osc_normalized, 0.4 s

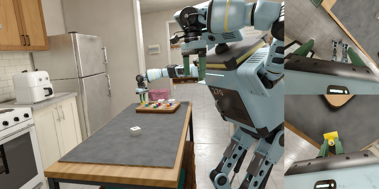R 378 -780 876, -1 0 -100, 90 44 -1, 21. L 421 264 1188, 0 0 -100, 0 -100 0, 110. Base. Camera 814 999 1275, -23 -96 -18, -96 25 -10

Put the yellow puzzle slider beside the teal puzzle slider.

[-0.001, 0.002, 0.225, 0.000, 0.000, -0.007, 0.74, 0.000, 0.000, 0.000, 0.000, 0.000, 0.000, -1.00, 0.000, 0.000, 0.000]
